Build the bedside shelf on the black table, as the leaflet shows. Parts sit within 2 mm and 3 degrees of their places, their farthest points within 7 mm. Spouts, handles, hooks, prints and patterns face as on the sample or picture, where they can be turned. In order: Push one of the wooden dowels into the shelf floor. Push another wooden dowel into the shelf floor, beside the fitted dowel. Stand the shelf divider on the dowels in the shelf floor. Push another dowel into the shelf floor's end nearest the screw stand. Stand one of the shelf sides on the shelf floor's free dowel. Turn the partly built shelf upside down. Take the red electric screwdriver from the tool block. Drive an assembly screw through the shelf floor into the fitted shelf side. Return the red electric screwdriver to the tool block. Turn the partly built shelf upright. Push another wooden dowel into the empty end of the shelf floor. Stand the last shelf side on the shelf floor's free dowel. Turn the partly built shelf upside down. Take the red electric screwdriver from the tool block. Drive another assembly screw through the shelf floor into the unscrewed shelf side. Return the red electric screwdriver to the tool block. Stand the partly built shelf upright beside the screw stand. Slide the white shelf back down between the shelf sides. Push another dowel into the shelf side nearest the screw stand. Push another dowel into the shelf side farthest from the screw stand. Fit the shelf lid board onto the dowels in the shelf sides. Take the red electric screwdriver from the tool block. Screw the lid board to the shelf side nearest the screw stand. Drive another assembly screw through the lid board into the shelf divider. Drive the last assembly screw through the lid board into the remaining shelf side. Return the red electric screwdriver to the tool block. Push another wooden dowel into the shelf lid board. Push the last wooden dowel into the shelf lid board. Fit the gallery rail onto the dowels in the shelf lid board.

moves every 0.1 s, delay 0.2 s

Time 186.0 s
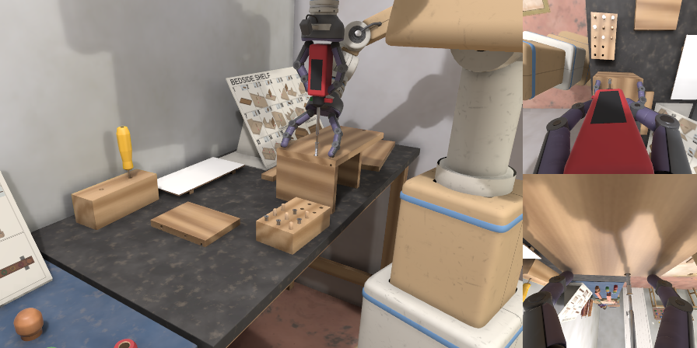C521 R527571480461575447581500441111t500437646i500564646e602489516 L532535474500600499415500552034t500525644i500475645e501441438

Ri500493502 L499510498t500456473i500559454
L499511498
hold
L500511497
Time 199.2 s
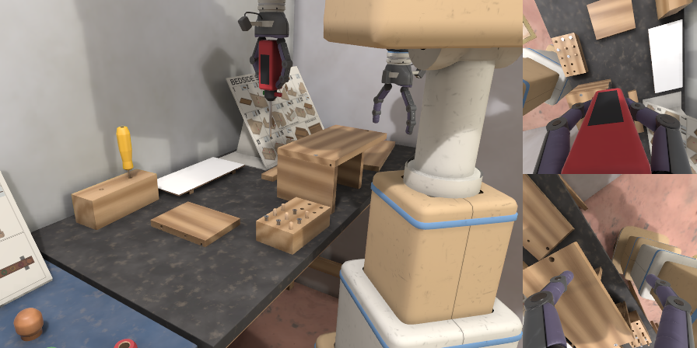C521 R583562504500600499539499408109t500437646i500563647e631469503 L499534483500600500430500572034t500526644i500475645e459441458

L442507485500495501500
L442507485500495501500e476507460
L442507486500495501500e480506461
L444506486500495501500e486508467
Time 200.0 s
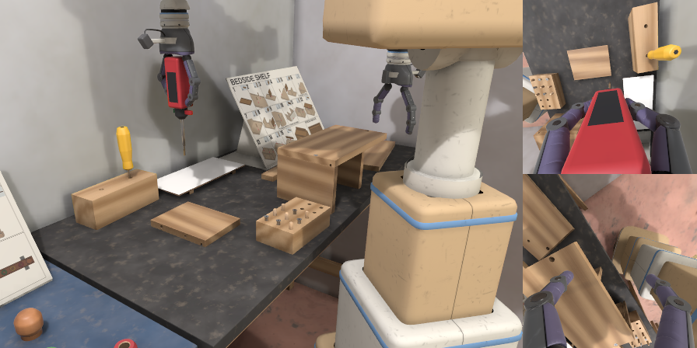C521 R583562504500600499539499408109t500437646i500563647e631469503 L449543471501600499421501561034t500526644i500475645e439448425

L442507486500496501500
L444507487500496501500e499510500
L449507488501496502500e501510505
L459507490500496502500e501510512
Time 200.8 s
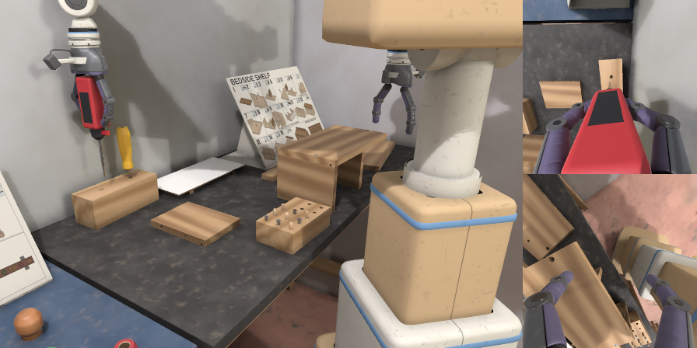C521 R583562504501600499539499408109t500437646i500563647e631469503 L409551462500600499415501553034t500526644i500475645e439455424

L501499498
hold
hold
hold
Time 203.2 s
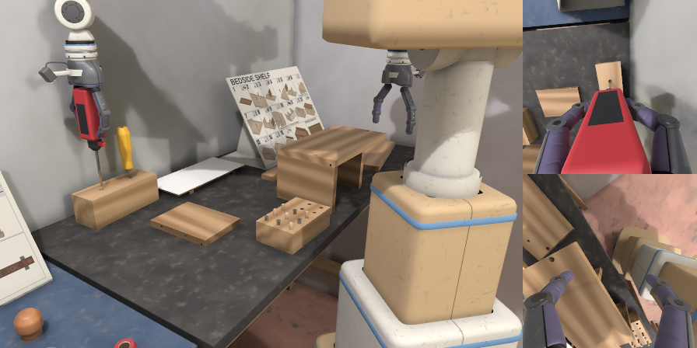C521 R583562504501600499539499408109t500437646i500563647e631469503 L409557460500600499420500559034t500526644i500475645e439458424

L501500499
hold
hold
hold
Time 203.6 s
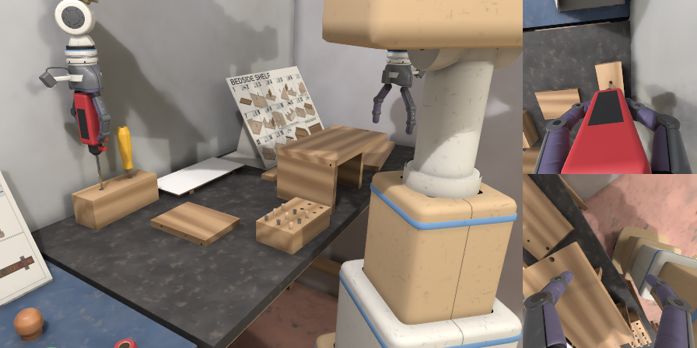C521 R583562504501600499539499408109t500437646i500563647e631469503 L409559460500600499420501560034t500526644i500475645e439458424

L502498499
L502499499
L503501499
L503503499
L502506498
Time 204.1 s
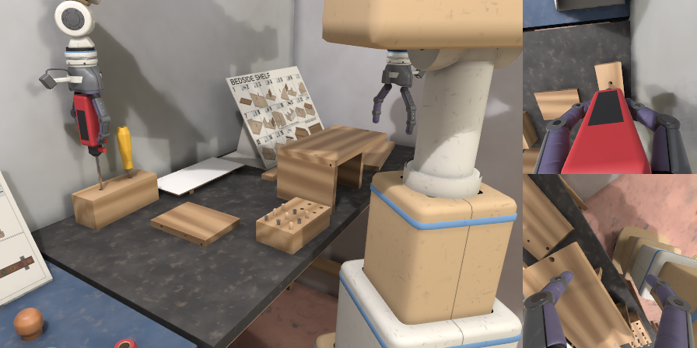C521 R583562504501600499539499408109t500437646i500563647e631469503 L409560460500600499420500560034t500526644i500475645e439459425

L502508498
L502511498
L502513498
L502516498
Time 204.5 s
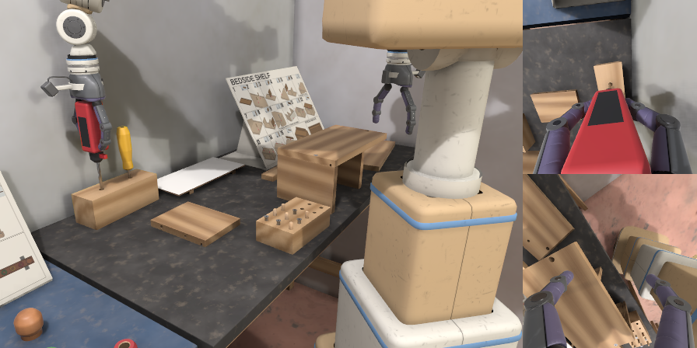C521 R583562504501600499539499408109t500437646i500563647e631469503 L409564460500600500420500560034t500526644i500475645e440461426

L502517498
L502513499
L502509499
L503503498
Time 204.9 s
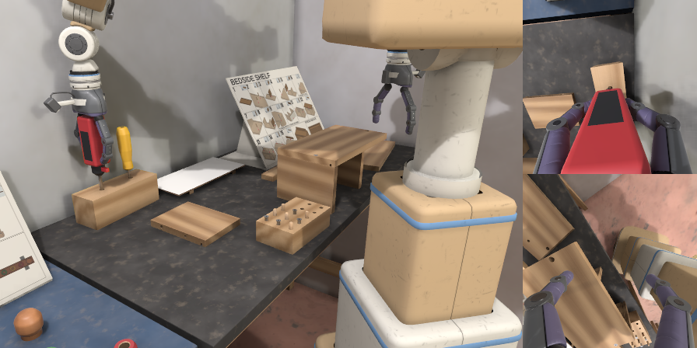C521 R583562504501600499539499408109t500437646i500563647e631469503 L409572460500600499420500560034t500526644i500475645e441466429

hold
L502497498
hold
hold
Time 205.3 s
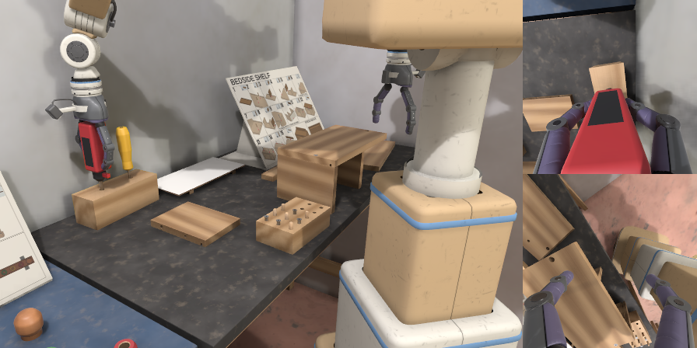C521 R583562504501600499539499408109t500437646i500563647e631469503 L409574460500600500420500560034t500526644i500475645e442467430

L502492499t500464483i500550469
L502485499t500487496i500520494
L502475498t500501500i500499500
L502466499t500503500i500497500
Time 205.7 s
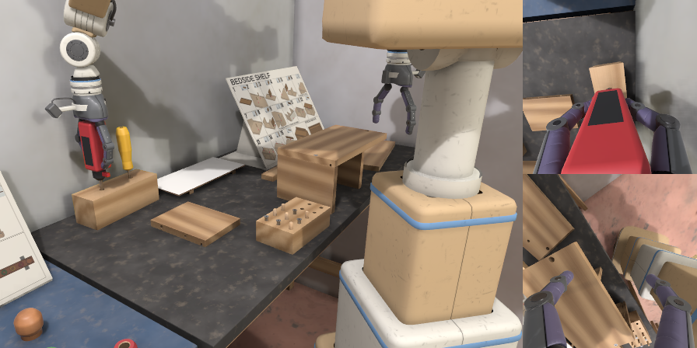C521 R583562504501600499539499408109t500437646i500563647e631469503 L409572460500600499420500560035t500526644i500474646e441466429

L502458499t500504500i500496500
L502453499t500512501i500488500
L502456498t500512501i500488500
L502461498t500507501i500492500
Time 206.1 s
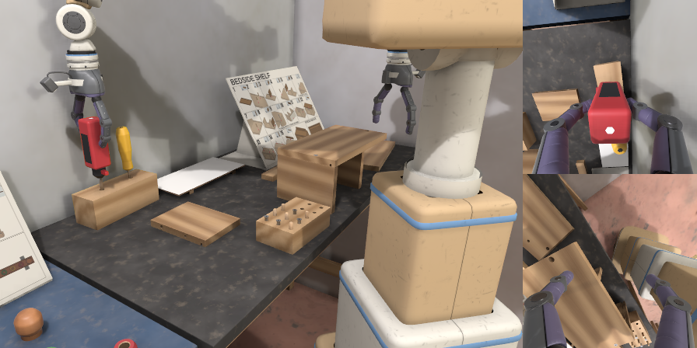C521 R583562504501600499539499408109t500437646i500563647e631469503 L409556460500600500420500560046t500532645i500469646e439457422

L502471499
L502479499
L502489499
hold
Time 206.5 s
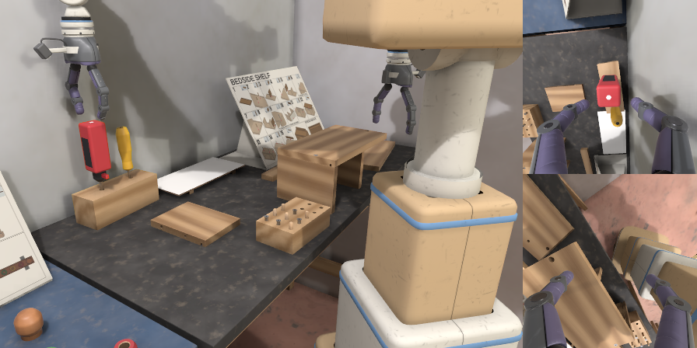C521 R583562504501600499539499408109t500437646i500563647e631469503 L409544460500600500420500560061t500539646i500461646e438453419

hold
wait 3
L501498498
hold
hold
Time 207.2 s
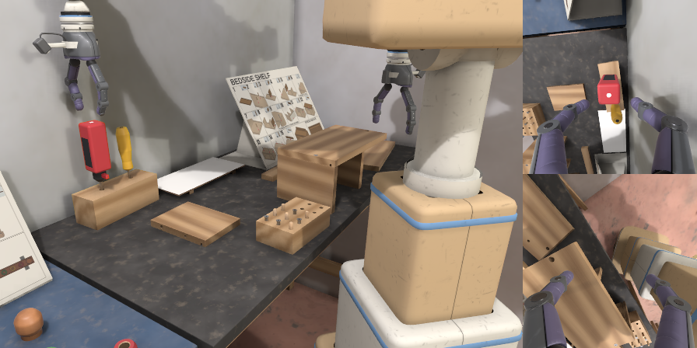C521 R583562504501600499539499408109t500437646i500563647e631469503 L409543460500600499420500560061t500539646i500461646e438453419

hold
R501494500501496500500t500512500i500488500 L508495501501503500500t500488500i500512500
R501489502503491500500 L515492504501507501500
R501482505505483500500t500511500i500488500e497477503 L526489508502512501500t500492500i500508500
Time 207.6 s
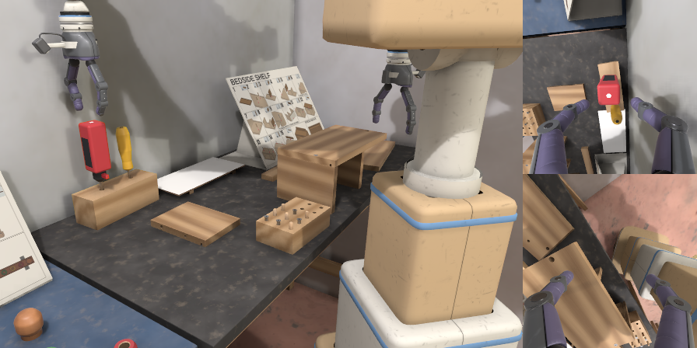C521 R583562504501600500541500409106t500439646i500561647e631469503 L410542460500600500421500561058t500537646i500463646e438453418

R501475507507476500500t500505500i500488500e495471503 L537488512503517501500t500488497i500519496
R501468509509470499500t500503500i500488500e495467503 L548488515504524502500t500498500i500503500
R500465510510466498500t500504500i500488500 L554489518505527502500t500483495i500523492e500498497
R501463511511464496500t500506500i500488500 L558490519504529502500t500503502i500494502
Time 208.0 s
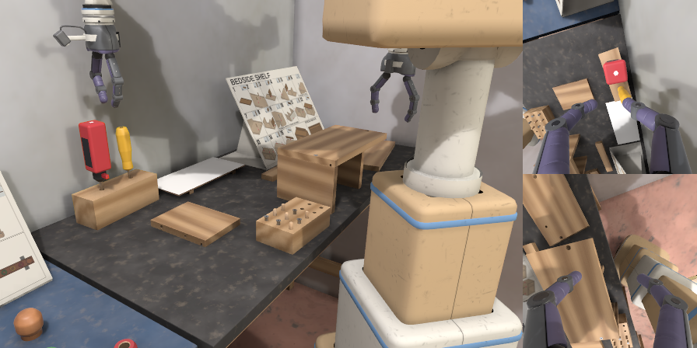C521 R583552508499600510568508427078t500450646i500545647e630458505 L424538466498600504438496578027t500523645i500480645e437452414

R500460512512464495500t500508500i500488500 L559489521504530502500t500504501
R501463512512465494500t500509500i500488500 L559492521504530503500i500488504
R500463511511466493500t500509500i500495500 L559491521504530503500
R500467510510469493500t500511500i500495500 L559491520504529504500
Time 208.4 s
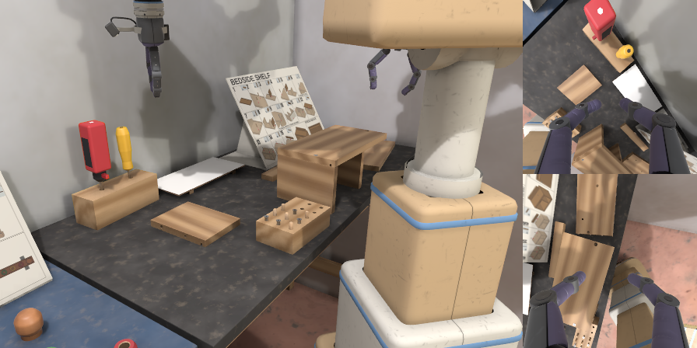C521 R582537513497597526596510473057t500458646i500531647e630443504 L448535475496599511476488596032t500525646i500476646e438450418

R500470509510473493500t500512500e497469491 L560491520504529505500e510489540
R501478506507480495500t500505499i500490498e497474492 L558491519504529505500e517487543
R501485503505487496500t500520493i500468487 L558491520504529505500
R501492501502494498500t500509498i500489497 L558491520503529506500
